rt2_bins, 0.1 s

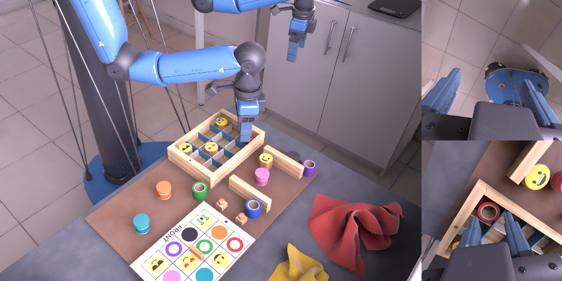R 464 -121 827, 0 0 -100, 48 -88 0, 38. L 481 300 855, 0 0 -100, 0 -100 0, 94. Base. Camera 702 -821 1490, -31 65 -69, 90 43 0

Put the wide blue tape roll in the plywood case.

0 134 116 131 128 128 134 151 128 128 128 128 128 128 0 128 128 128
